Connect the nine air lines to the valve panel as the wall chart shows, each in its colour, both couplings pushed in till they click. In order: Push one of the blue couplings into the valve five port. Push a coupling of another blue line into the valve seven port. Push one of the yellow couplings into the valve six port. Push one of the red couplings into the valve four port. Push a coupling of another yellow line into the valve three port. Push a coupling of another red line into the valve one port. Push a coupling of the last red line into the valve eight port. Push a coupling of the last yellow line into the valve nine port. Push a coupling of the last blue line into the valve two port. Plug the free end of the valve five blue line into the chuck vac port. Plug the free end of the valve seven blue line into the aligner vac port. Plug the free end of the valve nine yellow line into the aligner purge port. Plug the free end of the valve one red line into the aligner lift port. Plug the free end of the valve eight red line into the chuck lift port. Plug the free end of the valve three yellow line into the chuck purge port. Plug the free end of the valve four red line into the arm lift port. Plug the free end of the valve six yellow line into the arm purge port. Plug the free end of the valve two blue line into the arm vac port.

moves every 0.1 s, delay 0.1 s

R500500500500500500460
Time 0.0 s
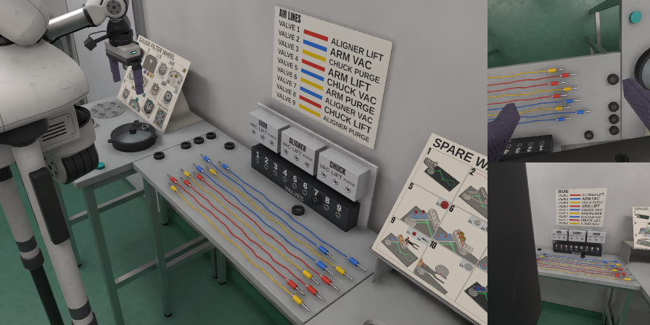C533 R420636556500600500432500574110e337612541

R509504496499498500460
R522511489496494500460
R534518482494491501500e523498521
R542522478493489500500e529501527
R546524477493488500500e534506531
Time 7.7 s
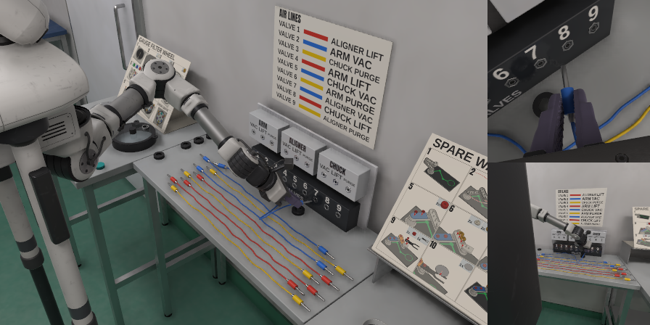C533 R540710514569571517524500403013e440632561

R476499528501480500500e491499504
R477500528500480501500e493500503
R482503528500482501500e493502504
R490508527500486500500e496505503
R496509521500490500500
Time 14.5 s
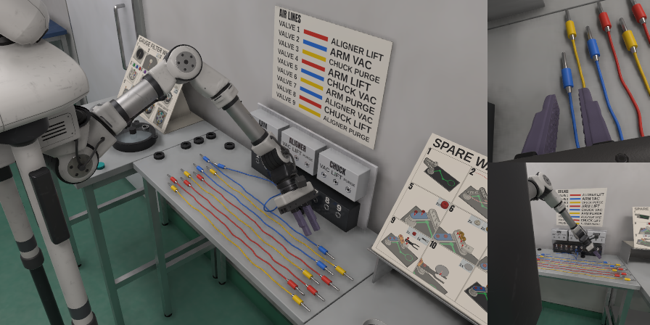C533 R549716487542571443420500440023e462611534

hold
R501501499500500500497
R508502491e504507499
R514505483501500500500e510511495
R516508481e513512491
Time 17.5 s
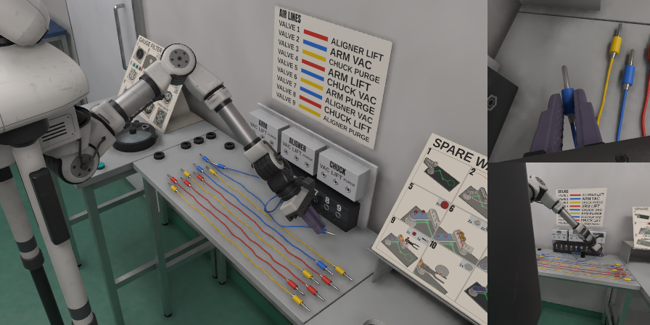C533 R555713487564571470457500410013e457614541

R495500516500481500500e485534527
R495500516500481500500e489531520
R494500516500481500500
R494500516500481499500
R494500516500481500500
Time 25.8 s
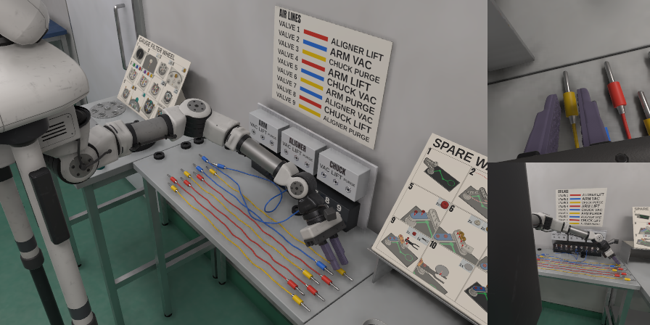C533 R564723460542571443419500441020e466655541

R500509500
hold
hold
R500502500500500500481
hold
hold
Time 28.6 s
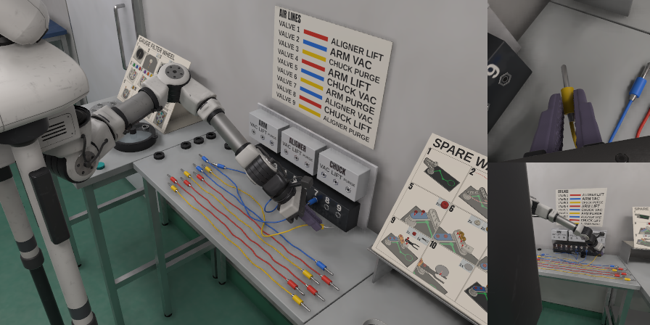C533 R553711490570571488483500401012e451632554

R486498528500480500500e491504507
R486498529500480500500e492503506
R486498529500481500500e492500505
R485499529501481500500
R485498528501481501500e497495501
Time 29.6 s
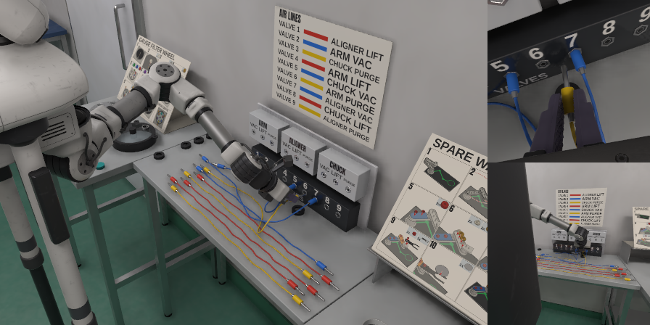C533 R539711520561571536552500414012e444634559

R499512509501494500500e504508499
R500504503500498500500
hold
hold
hold
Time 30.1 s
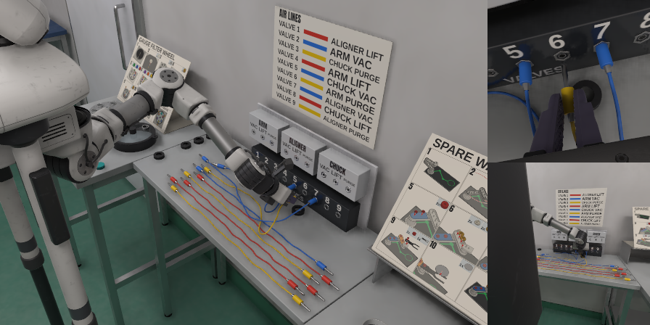C533 R538716525556571543560500420012e446637558

R501500499
R502499500501500499500
R506499503
R509500507
R511500509
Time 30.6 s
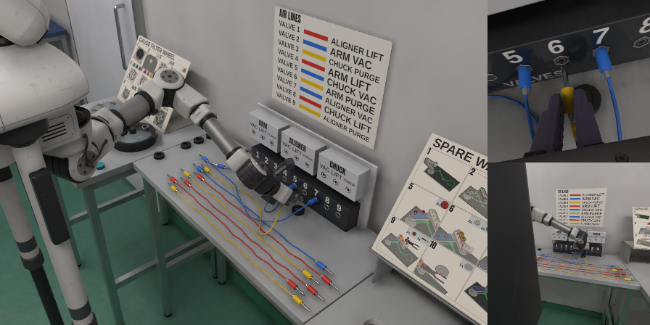C533 R540716526557570543560500420012e447637558

R511500509
R512500508
R511500508
R512500509
R513500510
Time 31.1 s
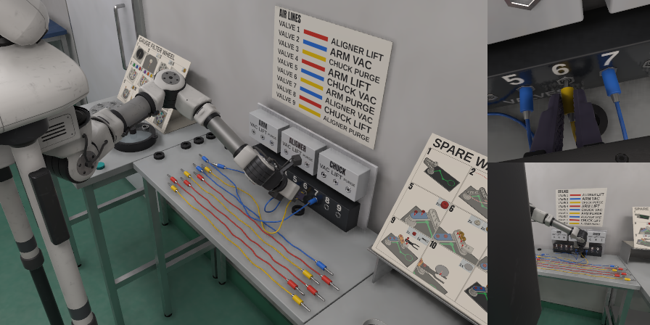C533 R545716530556570543561501421012e448638557

R511500508
hold
hold
R502500501
R500500499e501497499
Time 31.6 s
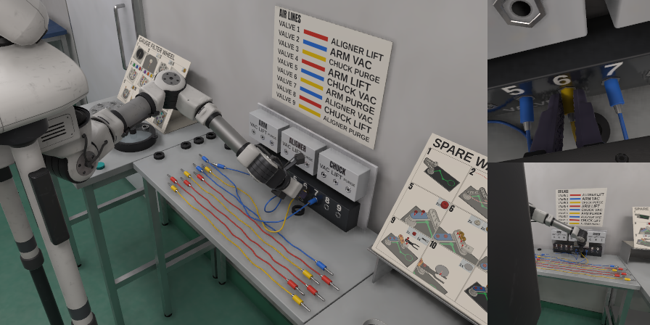C533 R547716531556571543561501421012e448639557

R499500498
hold
hold
R499500499500500500515
R499500499500500500511
hold
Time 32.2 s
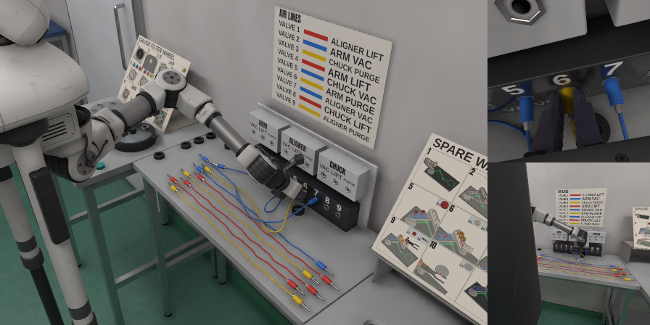C533 R547716531557570544561500421013e448638557

hold
hold
R500500500
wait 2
R493486495500498500500
R485473492500495500500
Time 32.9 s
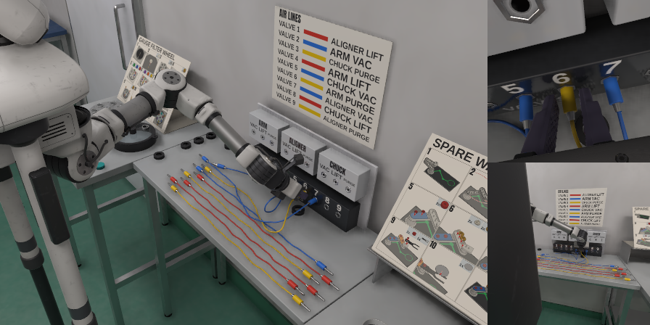C533 R547716531557570544561500421023e448638557

R476475498500490500500
R469487508500484500500
R467498514500481500500e495496502
R468503515500480500500
R468505515500480500500
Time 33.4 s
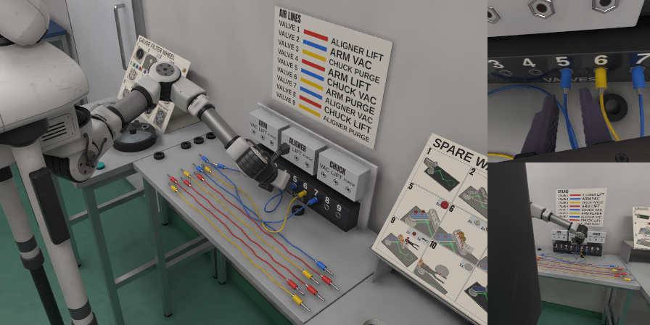C533 R532708533545570556578500438023e445632558

R469505516500480500500
R468505516500480501500
R468505515500480501500
R468505514500480500500
R468505514500480500500
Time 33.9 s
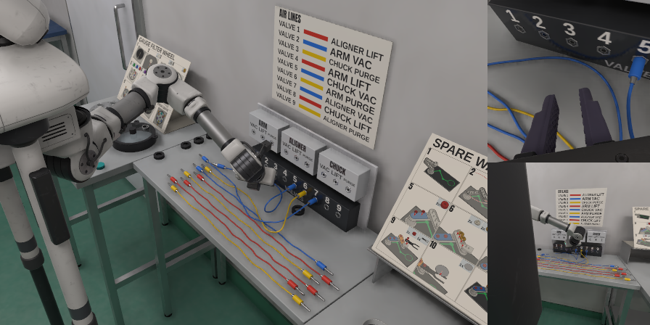C533 R516710542522570568595500469023e442635561

R468505514500480500500e493499504
R468505514500480501500e497489500
R468504514500480501500e494491502
R468504513500480500500e493491502
R468505513500480500500e494490501
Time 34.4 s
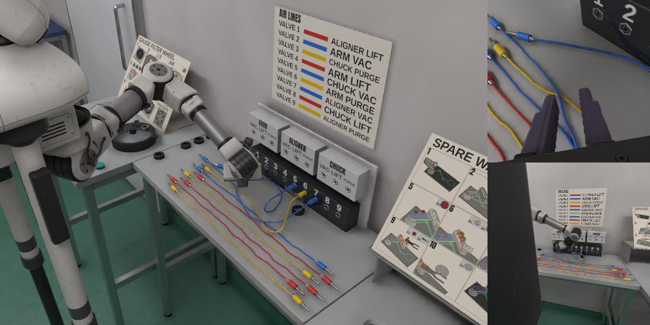C533 R499713550496570571600500506023e439634562

R468505513500481500500e491494503
R468505512500481501500
R468505512499480501500e488498505
R468505512499480500500e490491502
R469504511500481500500
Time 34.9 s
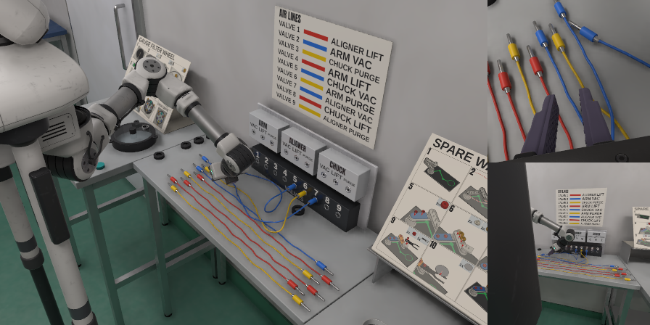C533 R482715557471571564591500541023e433632565

R473503510500484500500
R480503508500487500500
R489502504
hold
hold
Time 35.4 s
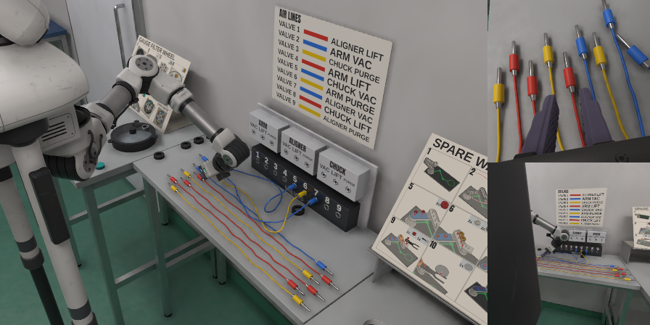C533 R471717561458571557580500560023e427631567

hold
R493502510500499500497
R487505520
R485507522
R488509517
R494511509
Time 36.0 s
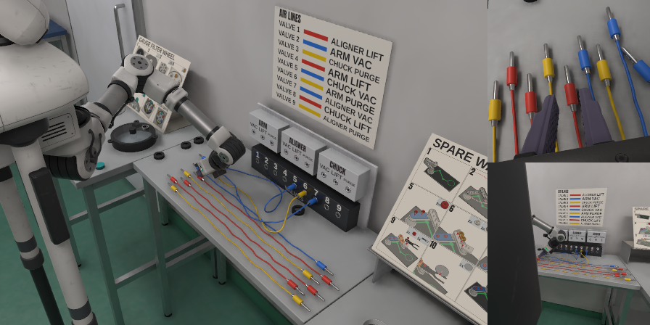C533 R467719568457571556580500561020e421631569

R498514503500500501500
R500515500
R500514500
R500509500
R500503500
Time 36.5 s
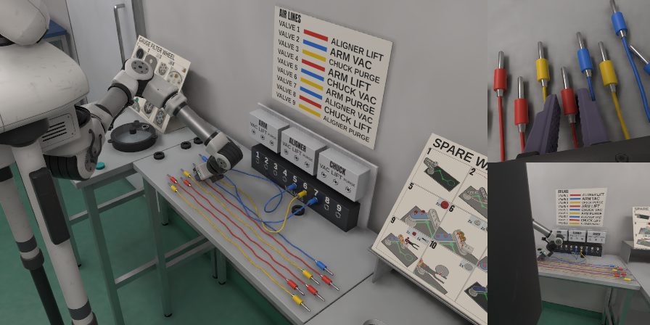C533 R466726570457570556580500560020e422635569

R500503500499500500480
hold
hold
R499503499499500500500
hold
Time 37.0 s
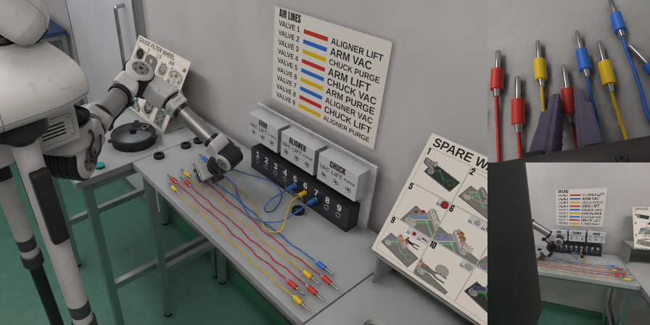C533 R466726570457570557580500560013e422635569

hold
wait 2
R500486499499504500500
R502471499499509500500
R510468497499514500500
R517477494500517500500
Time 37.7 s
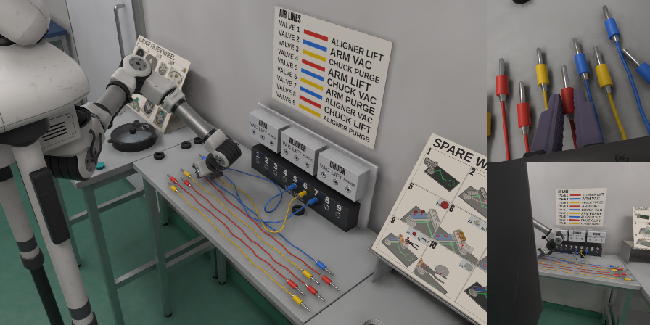C533 R467718570463571560585500553013e419627568

R523488492500518500500
R526496491500519500500
R526499490500519500500
R526500490500519500500
R526500490500519500500e507501498
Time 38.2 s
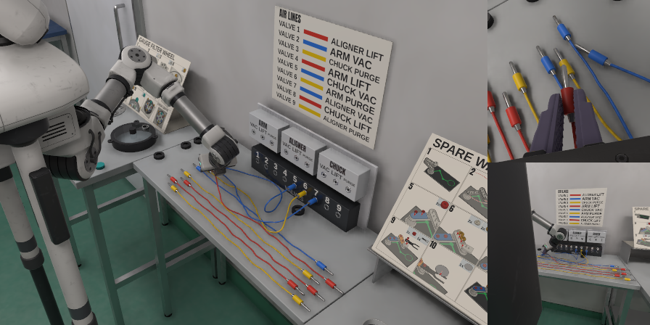C533 R478714565482571568597500525013e423623566

R526500489500519500500e501510503
R526499489500519499500e500511503
R526500489500519499500e503502500
R527500489500520500500
R526500488500520500500
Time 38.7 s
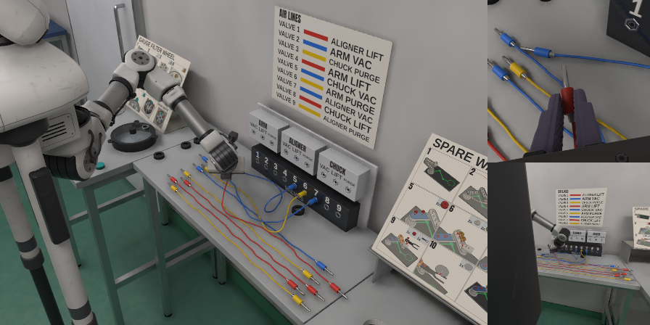C533 R493713559509571570599500487013e426625566

R526500488500519500500
R526499488500519499500
R526499487500519499500
R525500487500519500500
R526500487500519500500
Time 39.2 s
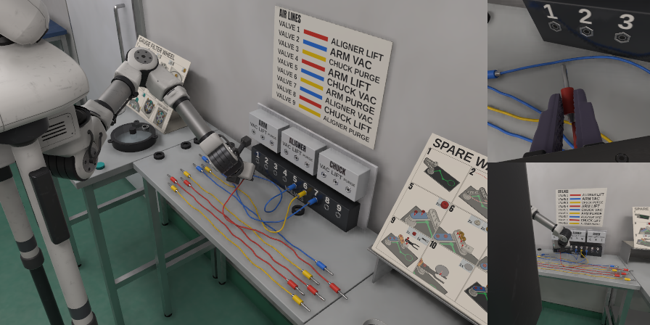C533 R505713552531570564590500456013e428624565

R526500488499519500500e501496498
R526501487499519500500e502498498
R526503488500519499500e502500499
R524506491500516499500
R521508494500512500500
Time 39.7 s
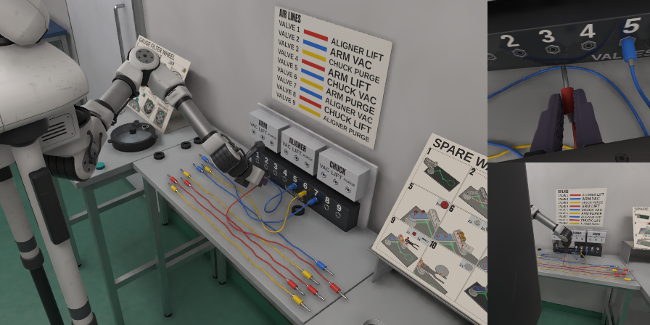C533 R519714545551571549569500428013e429623564

R512506497500507500500
R504502499
hold
hold
R501501501499500500500
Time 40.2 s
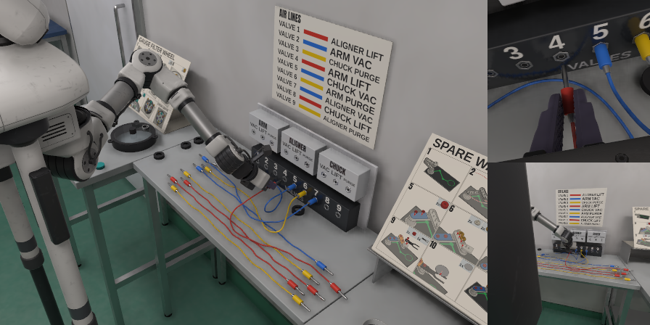C533 R525716544556570543560500420013e431625564

R503501502
R506500505
R509499507
R510500508
R511500509
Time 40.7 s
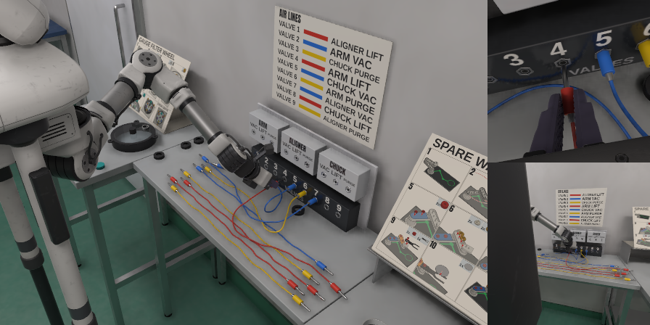C533 R528716546556571542560500420013e431626564

R511500509e506499497
R511500509
R512500509
R512500510
R510500508
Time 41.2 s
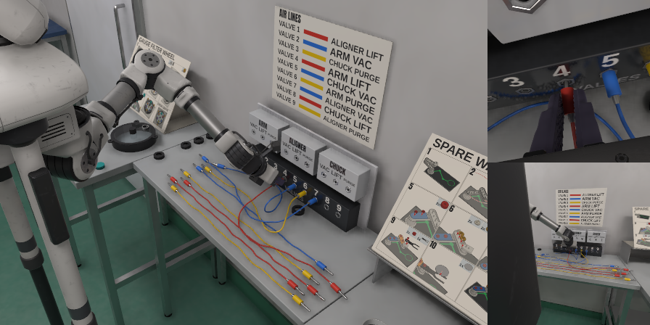C533 R532716549556571542560500420013e433626563

hold
hold
R502501502
R499501500
R499501499
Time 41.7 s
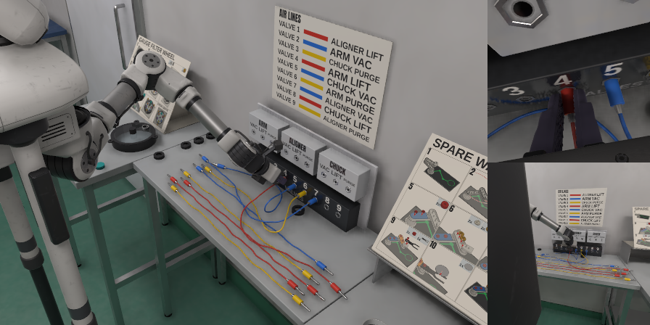C533 R533716550556571542560500420013e433626563

hold
R499501499500500501500
hold
hold
R499501499500500500515
R499501499500500500510
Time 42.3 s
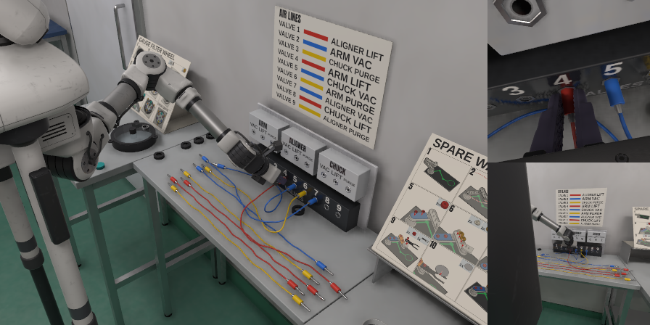C533 R533716550556571543560500420013e433627563

hold
R499500500
hold
hold
hold
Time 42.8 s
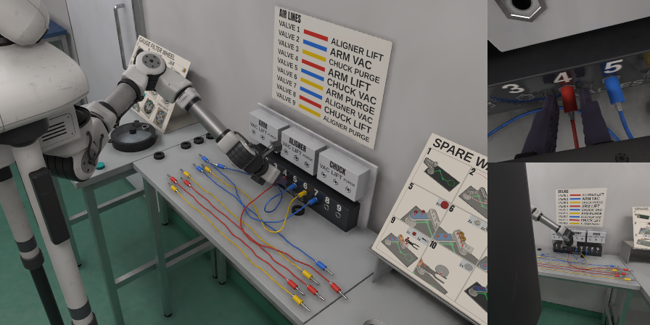C533 R533716550556571543560500420023e433627563

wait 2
R493485495500498500500
R485473492500495500500e487491503
R476475496500489500500e486495504
R470488503499483501500
R469498507500481500500
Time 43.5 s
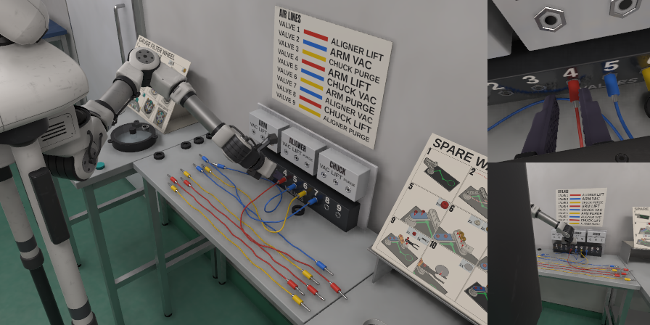C533 R527708548553571547567500425023e429624564

R469503509500480500500
R469505509500480500500
R469505509500480501500e500502501
R469505509501480501500e502502500
R469505509501480500500e500503501
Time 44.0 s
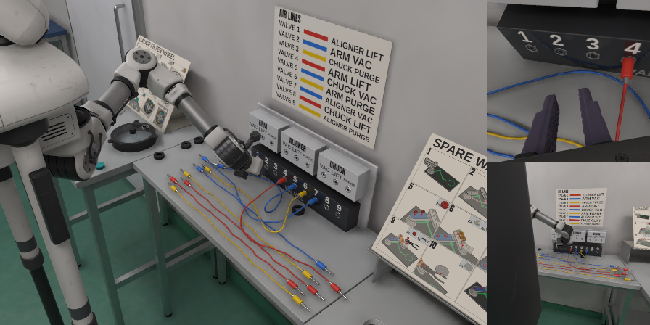C533 R511709553533571562588500453023e427625565

R469505509500480500500
R469505509500480500500
R469505508500481501500
R469505508500481501500
R469504508500480500500e497502501
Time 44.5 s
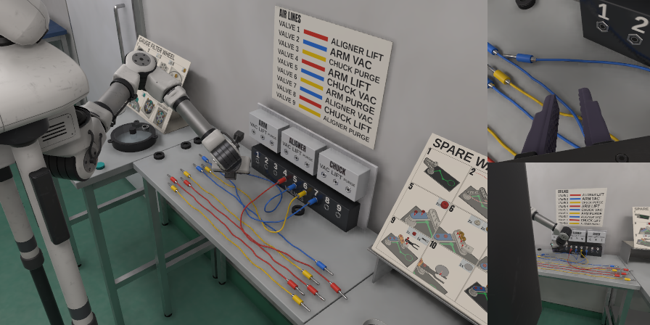C533 R493712558506571570600500491023e425628567

R469504508500480500500e497497500
R469504507500480501500
R469505506500480501500
R469505506500481500500
R469504507500481500500
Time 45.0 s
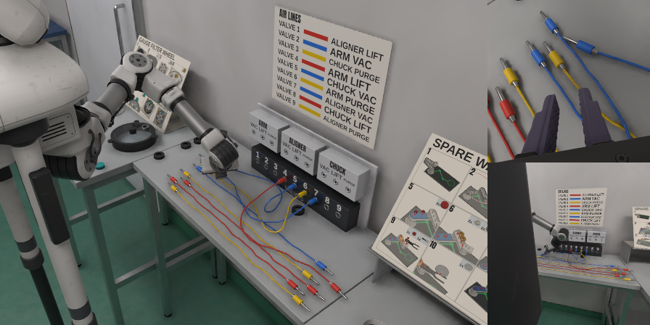C533 R478714562483571568597500524023e422629568

R469504506500480500500
R471505505500481500500
R475504505500484501500
R480503504500487501500e493498501
R489502502e499494499
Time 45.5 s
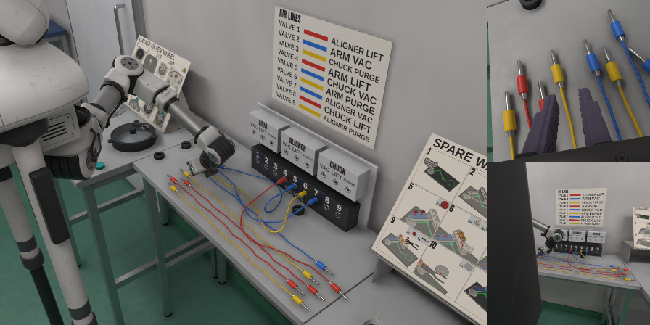C533 R461716566460571558582500557023e414632571

R497500500500498500500
hold
R500500500
R499500502500500500497
R493502510
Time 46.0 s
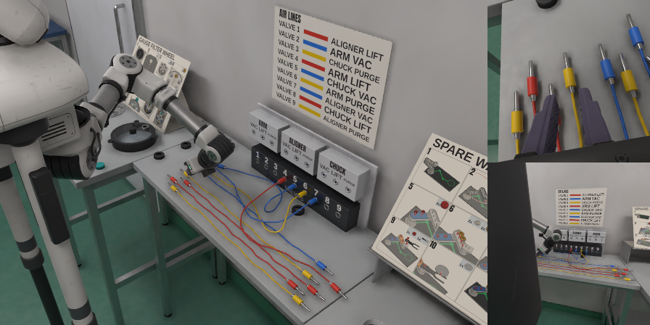C533 R460717566458571556580500560023e414631571

R487504518
R486507520
R489509516501500500500
R494512509
R498514503
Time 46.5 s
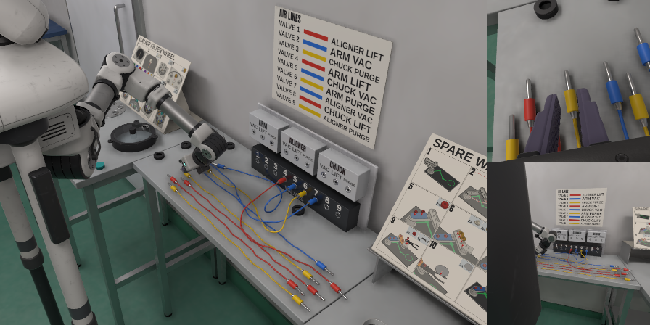C533 R454720575457570557580500560020e408631572

R499514500
R500513500
R500509500
hold
hold
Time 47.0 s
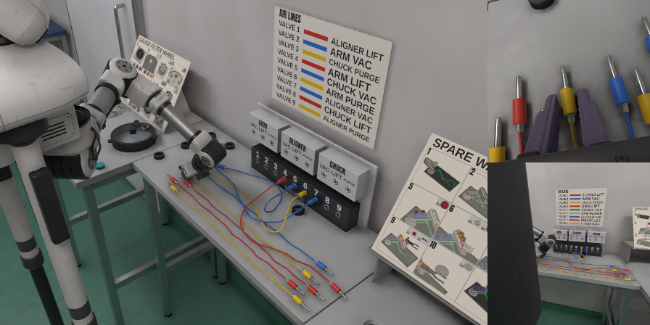C533 R454726575457570557580500560020e409635572

R500501500499500500480
hold
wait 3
R499501499
hold
hold
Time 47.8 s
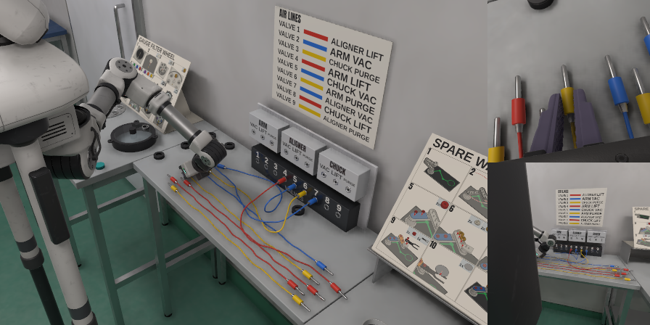C533 R454726575458570557580500560012e409635572

hold
R501485500500504500500
R503470499500509500500
R511468498500513500500
R519477496500516500500
R525488494500519500500
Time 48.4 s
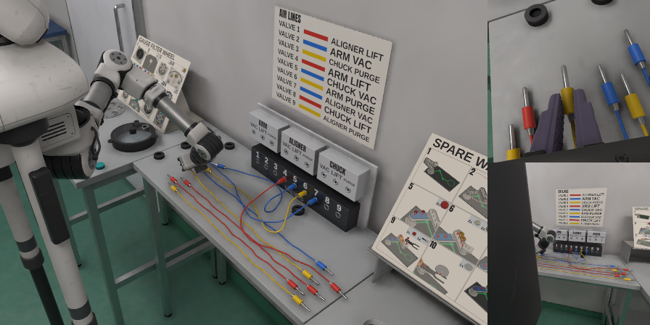C533 R456716574465571561586499550012e407627571

R527496493500519500500
R528500492500519500500
R529500492500519500500
R528500492500519500500e503508502
R528500491500519500500e501511503
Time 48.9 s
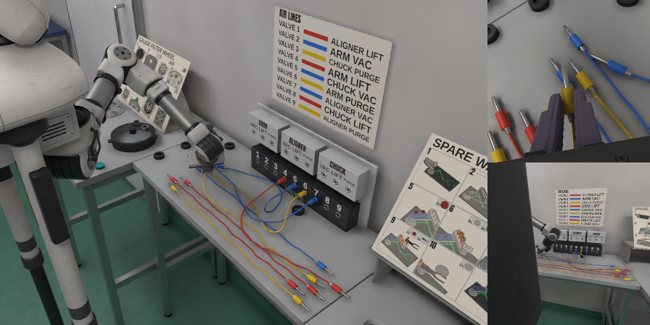C533 R470713570487570570598500518012e412623569

R528500492500519500500e503506501
R529499491500520500500
R528500490500519500500
R528500490500519499500
R528500491499519499500
